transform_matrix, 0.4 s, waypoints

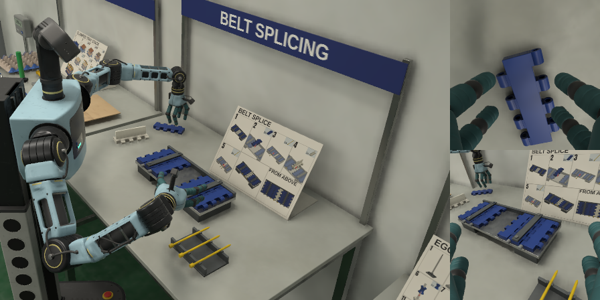R 451 -261 263, 30 92 -26, 94 -34 -11, 112, tips 19 -66 131, 19 66 131, -19 66 131, -19 -66 131. L 444 594 68, 0 0 -100, -59 -81 -1, 52, tips 19 34 131, 19 -34 131, -19 -34 131, -19 34 131. Base. Camera 433 -1338 1003, 11 86 -49, 99 -9 6
right matrix: 0.183 0.936 0.300 0.451 0.207 -0.335 0.919 -0.261 0.961 -0.106 -0.256 0.263; gripper: 0.112; thumb: 0.019 -0.066 0.131; index: 0.019 0.066 0.131; middle: -0.019 0.066 0.131; ring: -0.019 -0.066 0.131
left matrix: 0.808 -0.589 0.003 0.444 -0.589 -0.808 0.005 0.594 -0.001 -0.005 -1.000 0.068; gripper: 0.052; thumb: 0.019 0.034 0.131; index: 0.019 -0.034 0.131; middle: -0.019 -0.034 0.131; ring: -0.019 0.034 0.131
base: 0.000 0.000 0.000

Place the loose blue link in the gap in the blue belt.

right matrix: 0.182 0.936 0.301 0.451 0.207 -0.336 0.919 -0.261 0.961 -0.105 -0.255 0.263
left matrix: 0.808 -0.589 -0.007 0.407 -0.589 -0.808 0.002 0.611 -0.007 0.003 -1.000 0.051; gripper: 0.053; index: 0.019 -0.035 0.131; middle: -0.019 -0.035 0.131; ring: -0.019 0.035 0.131
